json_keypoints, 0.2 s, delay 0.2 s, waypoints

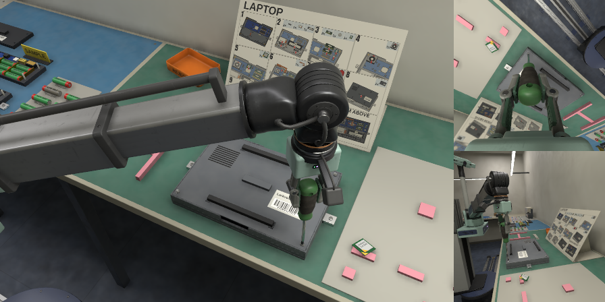R 389 -732 202, 0 0 -100, -64 77 0, 31. Base. Camera -59 -847 820, 58 35 -74, 46 -88 -6
{"arm": {"points": [388.8, -731.9, 321.7, 405.4, -751.5, 201.7, 372.9, -712.3, 201.7]}, "base": [0.0, 0.0, 0.000]}

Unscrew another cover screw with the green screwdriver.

{"arm": {"points": [386.8, -733.0, 322.7, 407.1, -738.4, 202.7, 367.0, -727.2, 202.7]}, "base": [0.0, -0.5, 0.000]}
